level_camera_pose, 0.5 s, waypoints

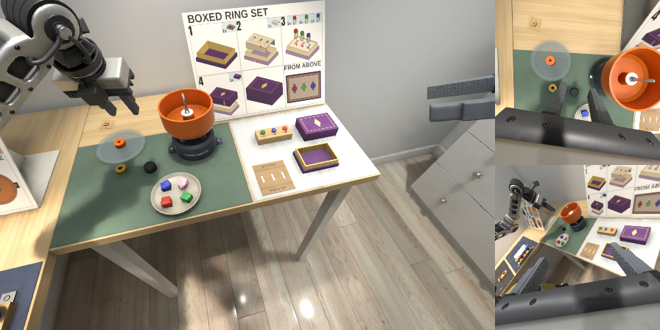R 269 192 270, -80 46 39, 54 28 79, 110. L -270 308 402, -2 94 33, 100 0 8, 38. Base. Camera 484, 0 78 62, 100 0 0
R567548317420546539554528579110 L433577350498594533600500508038 B500500500

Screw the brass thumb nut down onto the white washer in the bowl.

L416605342500600500591500542038
